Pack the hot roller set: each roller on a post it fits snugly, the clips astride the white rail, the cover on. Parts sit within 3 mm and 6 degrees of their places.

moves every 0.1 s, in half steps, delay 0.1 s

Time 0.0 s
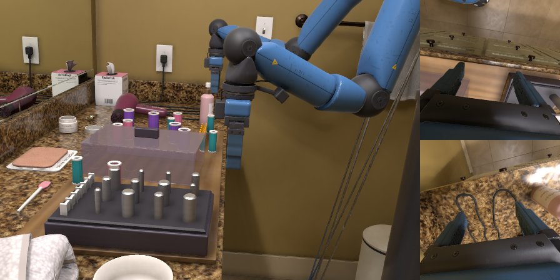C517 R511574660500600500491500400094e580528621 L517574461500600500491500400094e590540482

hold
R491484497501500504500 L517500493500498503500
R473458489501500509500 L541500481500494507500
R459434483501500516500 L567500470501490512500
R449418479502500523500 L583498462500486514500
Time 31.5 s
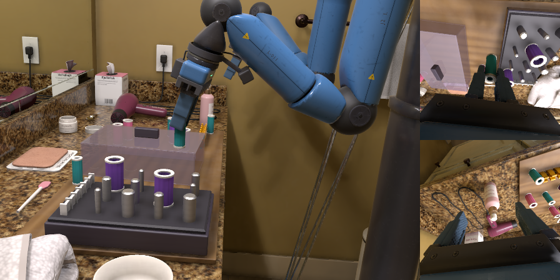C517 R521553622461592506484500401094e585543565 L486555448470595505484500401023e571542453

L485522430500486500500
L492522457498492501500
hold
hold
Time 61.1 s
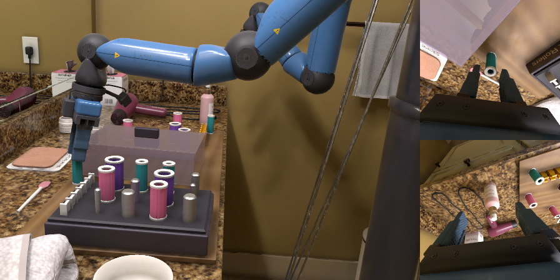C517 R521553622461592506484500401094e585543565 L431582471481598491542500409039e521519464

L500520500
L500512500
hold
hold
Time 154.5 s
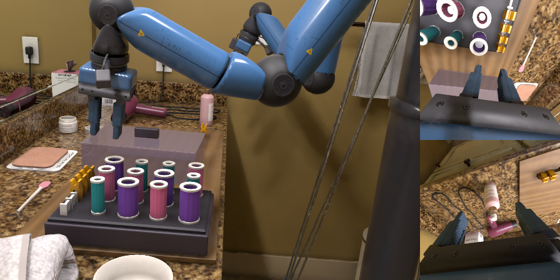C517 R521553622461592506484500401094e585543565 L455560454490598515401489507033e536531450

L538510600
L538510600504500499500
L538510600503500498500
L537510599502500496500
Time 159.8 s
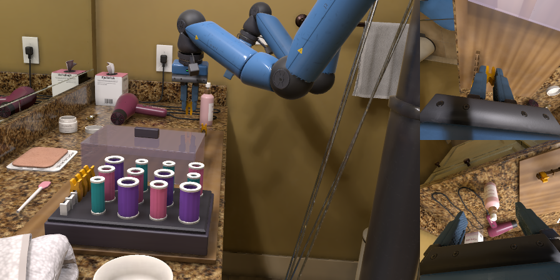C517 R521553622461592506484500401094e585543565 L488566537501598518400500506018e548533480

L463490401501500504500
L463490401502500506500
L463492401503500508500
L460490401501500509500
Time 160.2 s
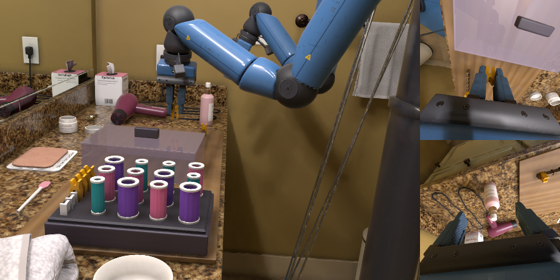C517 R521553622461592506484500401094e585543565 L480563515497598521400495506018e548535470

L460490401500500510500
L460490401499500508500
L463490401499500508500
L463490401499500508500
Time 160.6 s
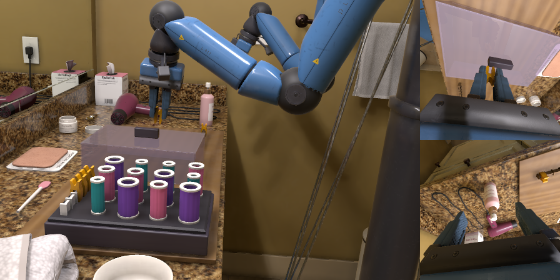C517 R521553622461592506484500401094e585543565 L471561493490597521401489506018e548536463

L462492400497500507500
L462490400496500505500
L463490401496500505500
L463490401495500503500
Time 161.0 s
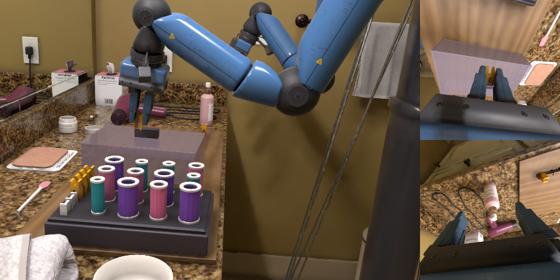C517 R521553622461592506484500401094e585543565 L463559471486597519401485507018e544535456

L462490400494500502500
L462488400
L465490400496498501500
L465492400494498499500
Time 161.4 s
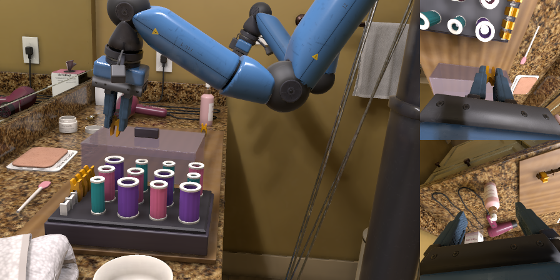C517 R521553622461592506484500401094e585543565 L455557449486598516401484507018e536531449

L465496400497500495500
L466504402498500494500
L468518405498500494500
L473542419500500493500
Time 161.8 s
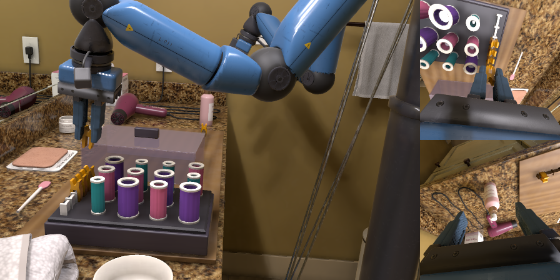C517 R521553622461592506484500401094e585543565 L447559428490598515401489507018e527523439

L479558434501500492500
L491558462501500487500
L499546488503500483500
L501524502
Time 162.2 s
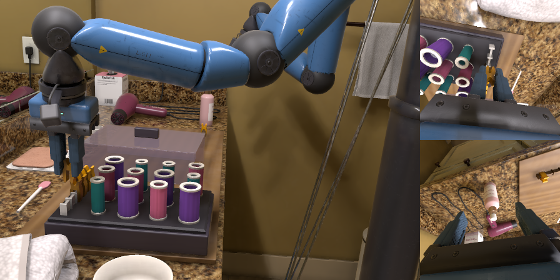C517 R521553622461592507484500401094e585543565 L444570418500599517400499507018e520516434

L501506502500500497500
hold
hold
L501500502
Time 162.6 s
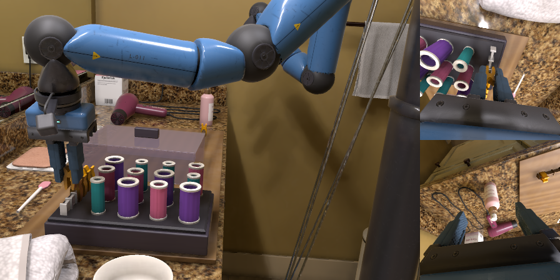C517 R521553622461592506484500401094e585543565 L444571418501598517400500507018e519516433

hold
hold
hold
L501500502
hold
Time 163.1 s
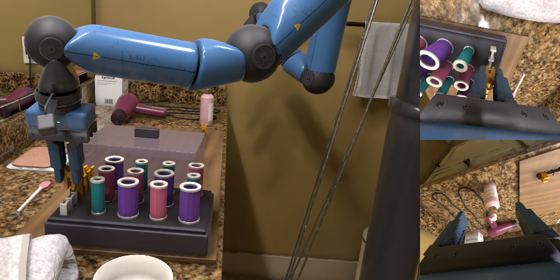C517 R521553622461592506484500401094e585543565 L444571419501598517400500507018e520516434

hold
hold
L500508500
L500518500
L500520500
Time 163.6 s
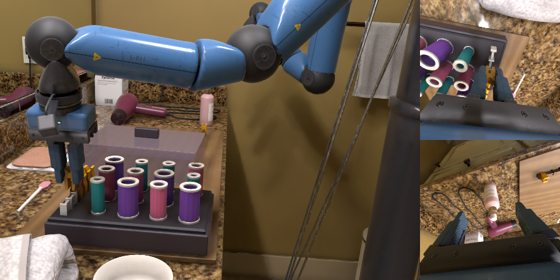C517 R521553622461592506484500401094e585543565 L445573419501598517400500507018e520516434

L499518498
L500518500
L500518500
L500518500
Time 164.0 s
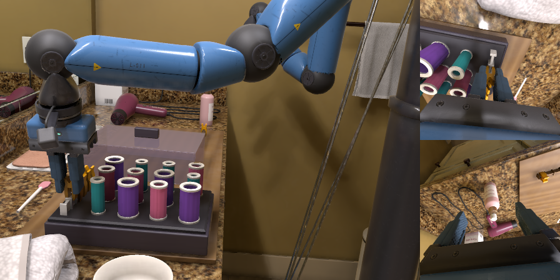C517 R521553622461592506484500401094e585543565 L444577419501598517400500507018e519516434

L500514500498500501510
L500508500498500501507
hold
hold
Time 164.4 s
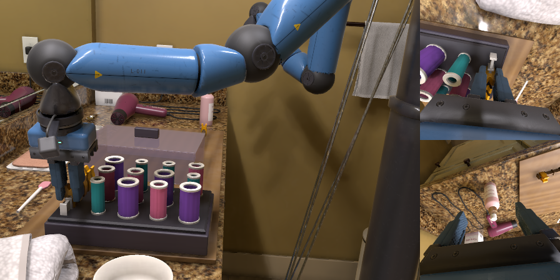C517 R521553622461592506484500401094e585543565 L444580419501599517400500507025e519516434

L500496500
L500470500
L503442505
L510432525
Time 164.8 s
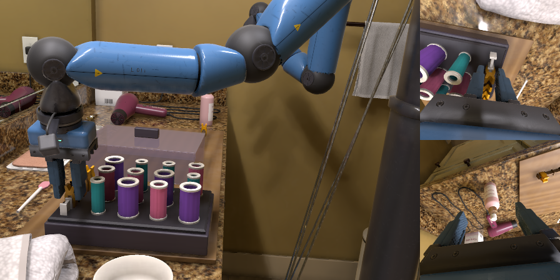C517 R521553622461592506484500401094e585543565 L444575419501599517400500507025e520516434

L518440551500500500508
L527458574500498503500
L531474590499500506500
L534490598500500507500
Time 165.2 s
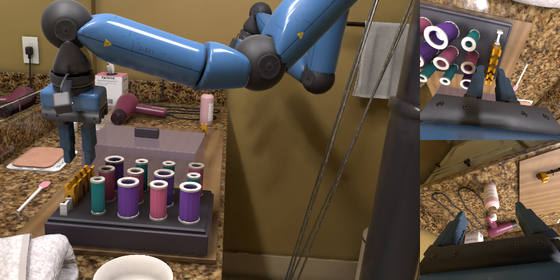C517 R521553622461592507484500401094e585543565 L449564431499599516400498507033e527524442

L534498601502500506500
L535502600502500503500
L535504600502500503500
L535504600
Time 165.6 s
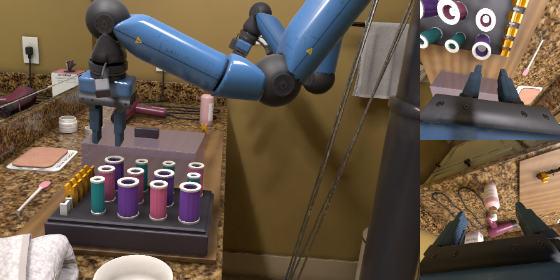C517 R521553622461592507484500401094e585543565 L456563453494598516400493507033e537531451

L534504601503500500500
L535504600
L535504600503500498500
L535504600
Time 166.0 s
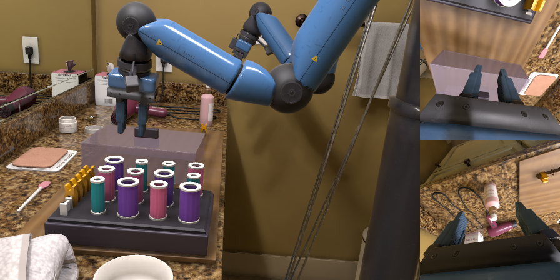C517 R521553622461592507484500401094e585543565 L464565475494598517400492506033e543534459

L536502597502500496500
L537504599501500494500
L537504599501500494500
L537504599501500494500
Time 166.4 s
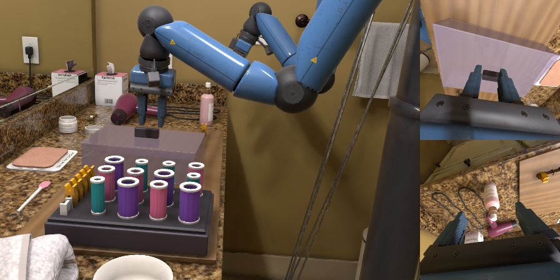C517 R521553622461592507484500401094e585543565 L472565497497598518400495506033e546535465

L537502599500500493500
L537502599
L534504598500500497500
L534504598
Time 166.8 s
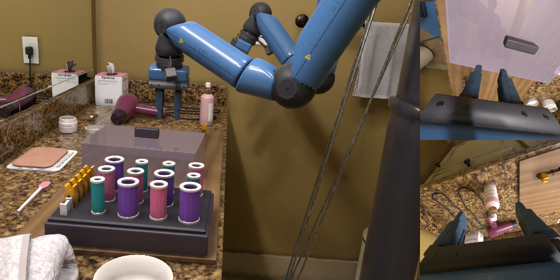C517 R521553622461592507484500401094e585543565 L480566519500598517400499506033e547534474

L535502600
L537502599
L536502597
L536504597
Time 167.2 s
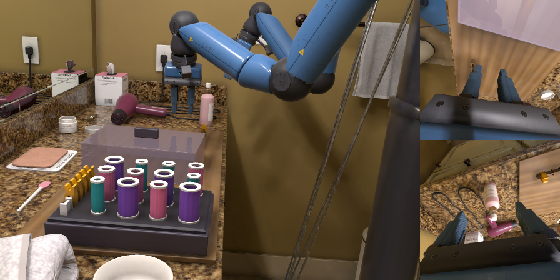C517 R521553622461592507484500401094e585543565 L488567540501598517400500506033e547531483

L534504598
L534508598
L534514598
L533528594
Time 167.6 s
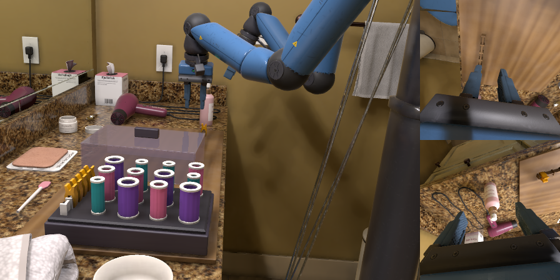C517 R521553622461592507484500401094e585543565 L496569562501598517400500506033e547526495

L531540583
L520548557
L509550528
L503532508
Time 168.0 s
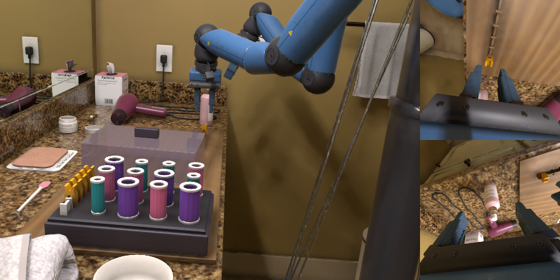C517 R521553622461592506484500401094e585543565 L501578578501599517400500506033e547521502

hold
hold
hold
L500500500
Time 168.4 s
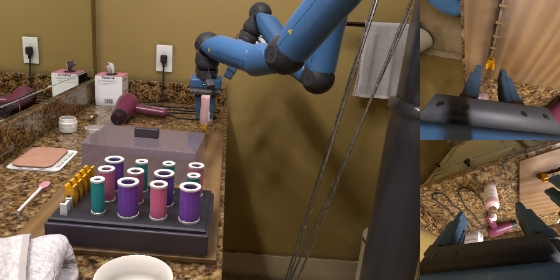C517 R521553622461592506484500401094e585543565 L502581578501598518400500506033e547521502

hold
L500510500
L500526500499500498500
L500536500
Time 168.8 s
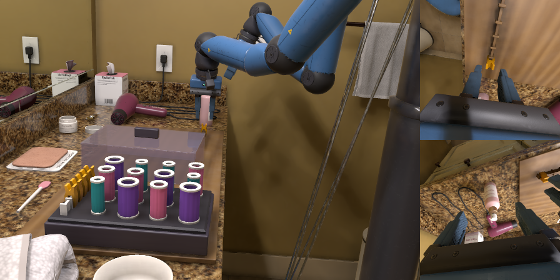C517 R521553622461592506484500401094e585543565 L502583578501598518400500506033e547521503

L500534500
L500530500
L500526500
L500518500
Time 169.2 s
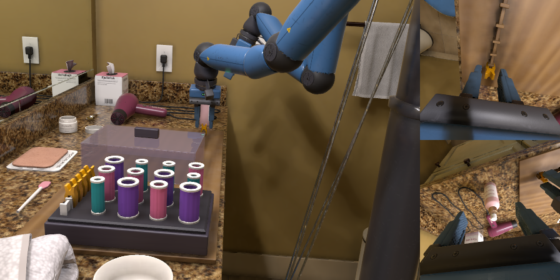C517 R521553622461592506484500401094e585543565 L502590578502598517400501506033e546520504

L502508499
hold
hold
L500500500498500501478
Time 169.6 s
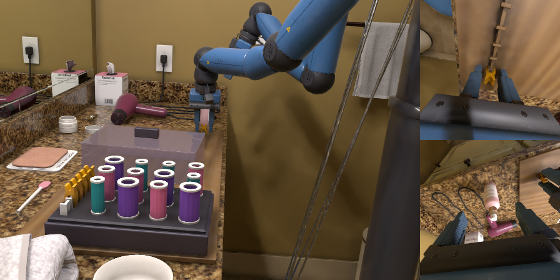C517 R521553622461592506484500401094e585543565 L502592578502598517400501506033e546520504

hold
hold
hold
hold
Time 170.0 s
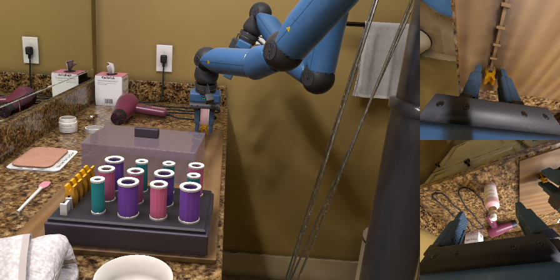C517 R521553622461592506484500401094e585543565 L502592578501599517400500506027e546519504

hold
hold
L500498500500500500492
L500482500
L499454498
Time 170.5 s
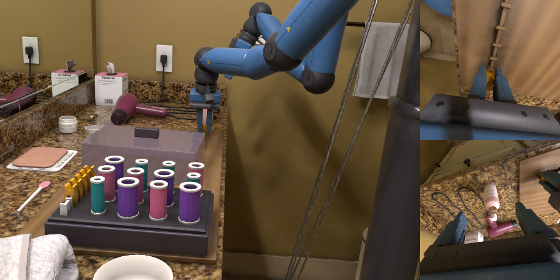C517 R521553622461592506484500401094e585543565 L502591578501599517400500506018e546520504

L495430486
L490416468
L481422445
L474438423502500499500
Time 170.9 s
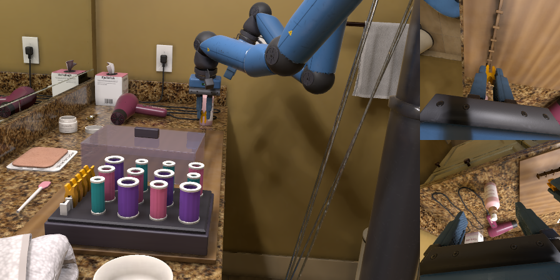C517 R521553622461592506484500401094e585543565 L500576574501599517400500506018e547524498

L469458410
L466472402
L466482399
L466488399
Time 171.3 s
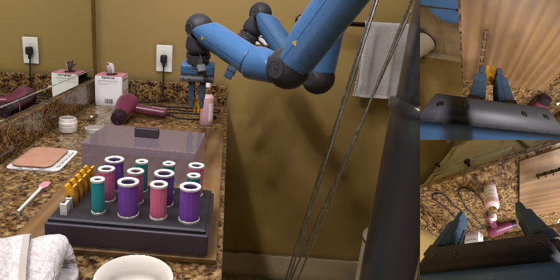C517 R521553622461592506484500401094e585543565 L493567554501598518400500506018e547530487

L465490400
L465492400
L465492400500500503500
L465492400502500506500
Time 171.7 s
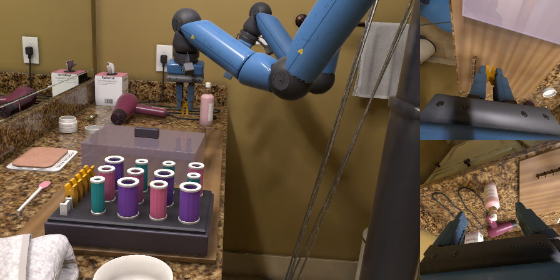C517 R521553622461592506484500401094e585543565 L486565532501598518400500506018e547533477

L463490401503500508500
L463490401503500508500
L463490401501500509500
L465492400500500510500
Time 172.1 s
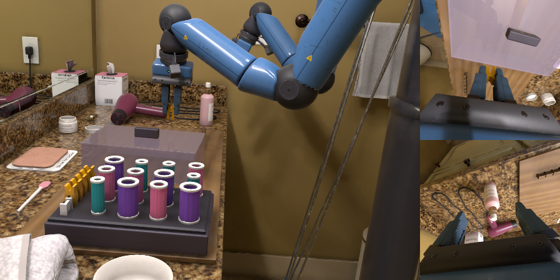C517 R521553622461592506484500401094e585543565 L477563510495598521400494506018e548536467

L465492400499500508500
L465492400497500507500
L463490401497500507500
L462490400497500507500
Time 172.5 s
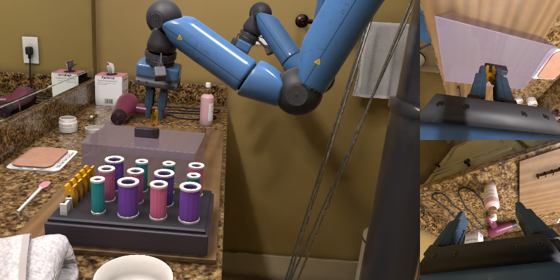C517 R521553622461592506484500401094e585543565 L470561488490597520401488506018e547536460

L464490399496500505500
L465490400496500505500
L465490400495500503500
L466490399494498502500
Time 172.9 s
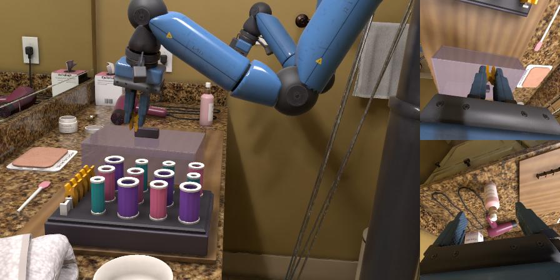C517 R521553622461592506484500401094e585543565 L461559466486597518401484507018e542534454

L466490399
L468492401496500501500
L468492401496500498500
L466492402497500495500
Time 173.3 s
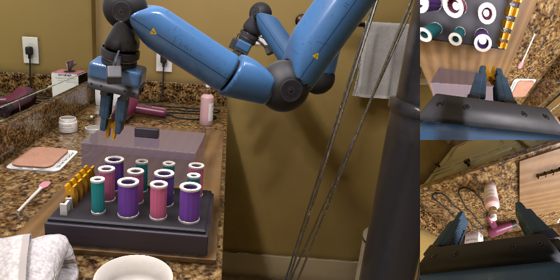C517 R521553622461592506484500401094e585543565 L454557444486598515401485507018e534529445

L466500402497500495500
L468512401498500494500
L473528409500500493500
L476550424500500493500
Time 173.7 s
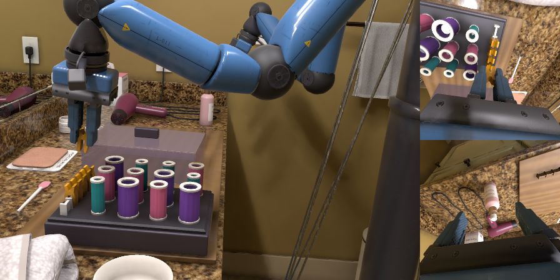C517 R521553622461592506484500401094e585543565 L447558422491598515401490507018e525521436

L485560447502500489500
L496554476504500485500
L502536496504500488500
L501516502
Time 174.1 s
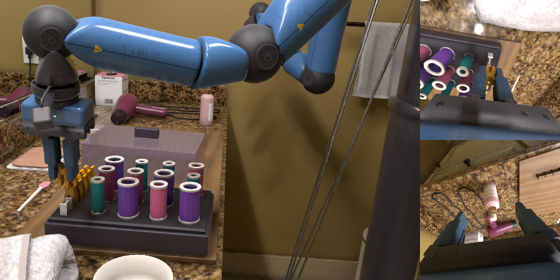C517 R521553622461592507484500401094e585543565 L444570413500598517400499507018e518514431

hold
hold
hold
hold
